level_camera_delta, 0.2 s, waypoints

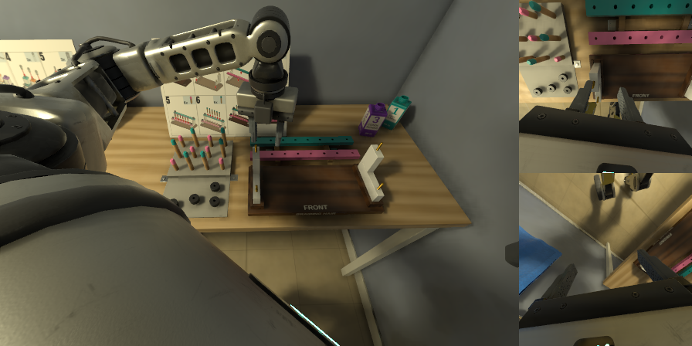R 303 198 17, 0 100 0, -80 0 60, 110. L 16 319 348, 0 100 1, 97 0 -22, 46. Base. Head 37 53. Camera 489, 0 79 61, 100 0 0

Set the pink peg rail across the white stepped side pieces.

R500500500 L536519524500543500500 B500500500
